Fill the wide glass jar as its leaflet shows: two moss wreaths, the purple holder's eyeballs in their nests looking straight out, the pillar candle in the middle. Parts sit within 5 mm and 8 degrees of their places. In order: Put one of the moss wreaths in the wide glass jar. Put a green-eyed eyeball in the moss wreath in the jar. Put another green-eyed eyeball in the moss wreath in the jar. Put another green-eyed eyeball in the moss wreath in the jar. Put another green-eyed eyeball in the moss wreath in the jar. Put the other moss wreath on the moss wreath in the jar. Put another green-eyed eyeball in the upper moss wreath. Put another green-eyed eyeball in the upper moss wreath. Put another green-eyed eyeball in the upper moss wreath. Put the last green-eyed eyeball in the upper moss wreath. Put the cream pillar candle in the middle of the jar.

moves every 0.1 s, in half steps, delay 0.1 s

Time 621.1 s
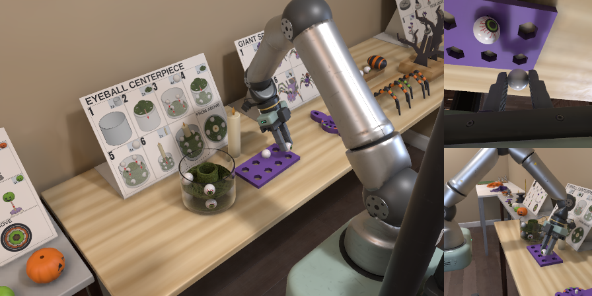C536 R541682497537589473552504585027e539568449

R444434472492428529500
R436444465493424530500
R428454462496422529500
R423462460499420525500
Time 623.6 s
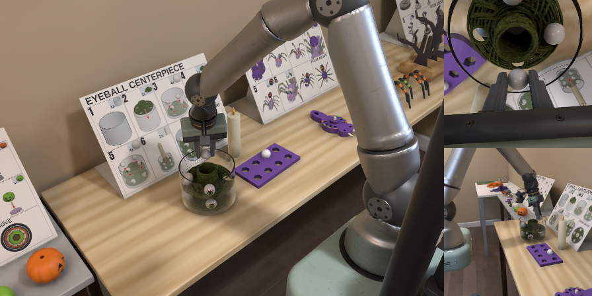C536 R481668470497597523401500486027e544552425

R498534510
R500528504
R501520502
R500514500
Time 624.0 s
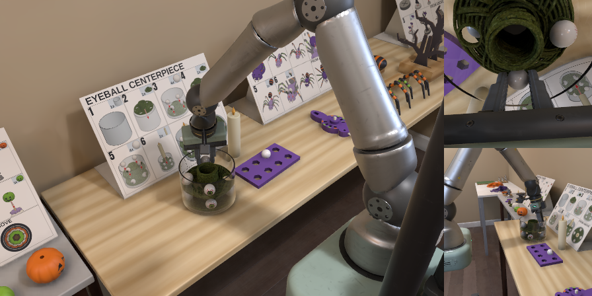C536 R481675472497597523401500486027e540555429

R500508500
R500504500
hold
hold
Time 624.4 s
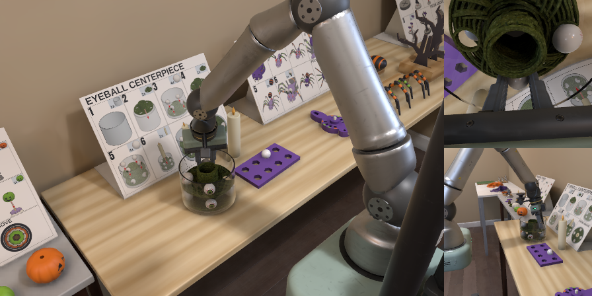C536 R481678473497597523401500486027e539556429

hold
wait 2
R500498500
R500498500500502500510
R500500500500502500508
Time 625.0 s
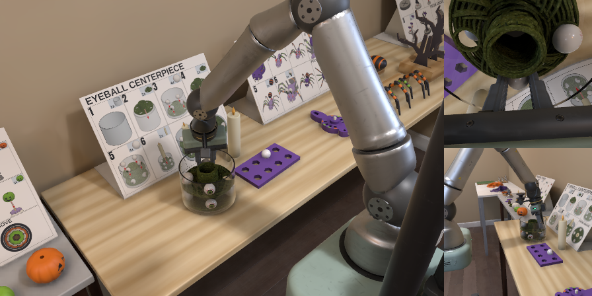C536 R481677472497597523401500486027e539556429

hold
hold
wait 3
R500494500
R501486497
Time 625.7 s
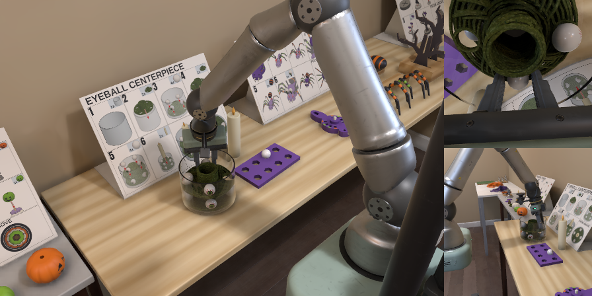C536 R481677472497597523401500487035e539556429

R501468493
R506452490
R523440498503498501500
R543440510508498503500
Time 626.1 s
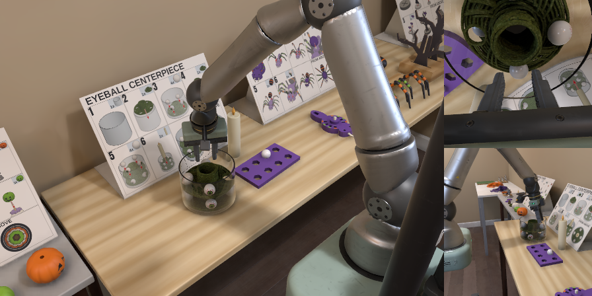C536 R482669471497597524401500486035e543553426

R570460528512496503500
R589484545517496503500
R599506556520496504500
R597520557520494504500
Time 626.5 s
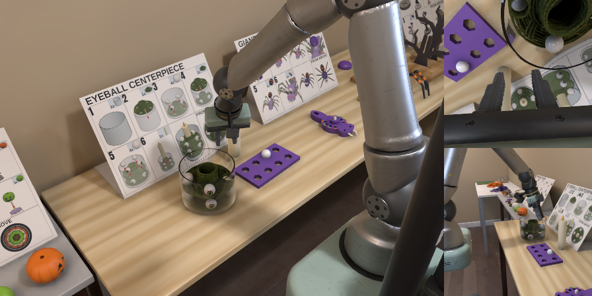C536 R498662479493594534401499484035e554547419

R585532552517496503500
R572538543516498501500
R558536532514498502500
R537528520510498502500e465508497
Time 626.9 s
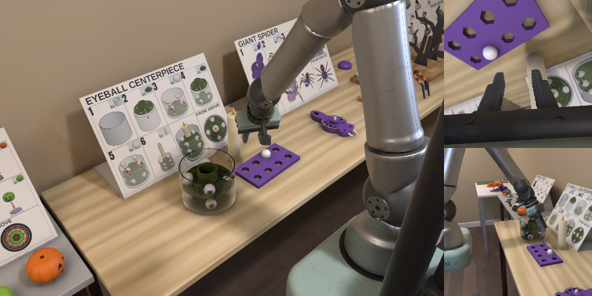C536 R516669489490589545402499480035e557546418

R520520510504498500500e467508496
R513518509504498498500e478508504
R515518508504500500500e491506513
R515518508504500500500e505506524
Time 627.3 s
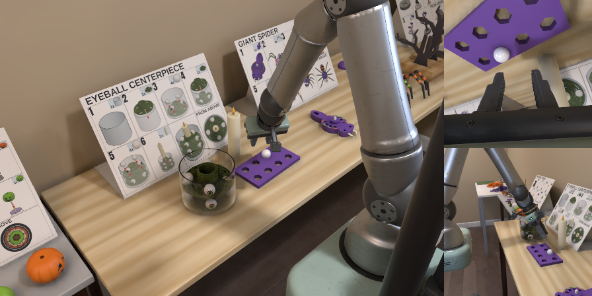C536 R521674492489587549402500479035e551548418

R512516507504498500500e515506531
R513516509504498500500e518506531
R512518507505500502500e515508531
R513522509505500502500
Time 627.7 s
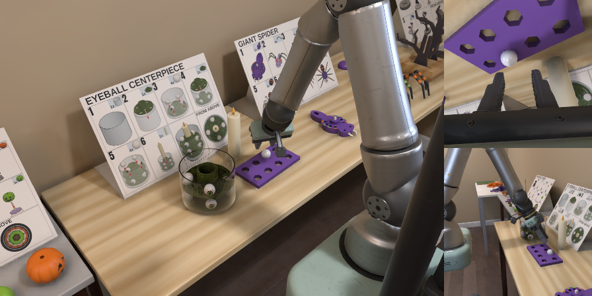C536 R524678494489585551402500478035e553549424

R514528511505498502500
R511526508505498502500
hold
hold
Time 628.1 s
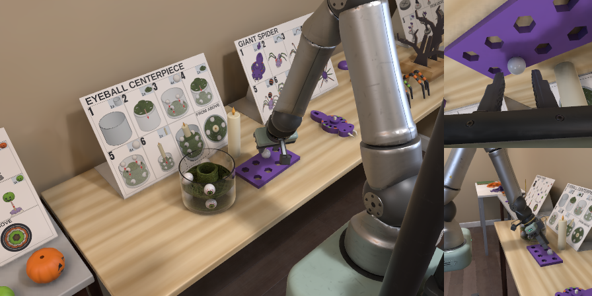C536 R527683495487583554403500478035e556552433

hold
hold
R502506504
R501512506
R499520512502500499500
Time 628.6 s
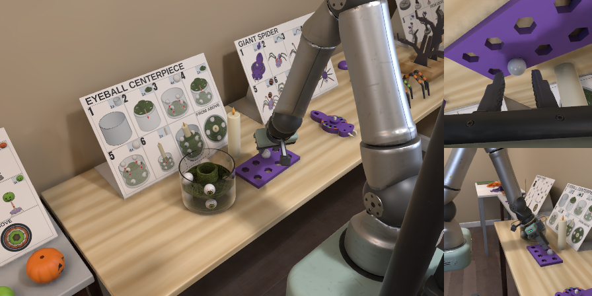C536 R527684496487583555403500478035e556552434

R498524514
R498524514
R497520512501498502500
R497514508
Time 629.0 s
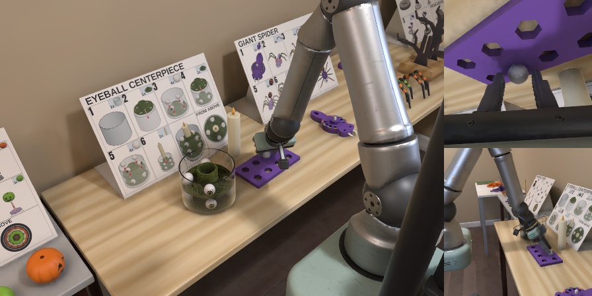C536 R526689499487582555403500477035e554556440

R500510504500500500500
R499504503
hold
hold
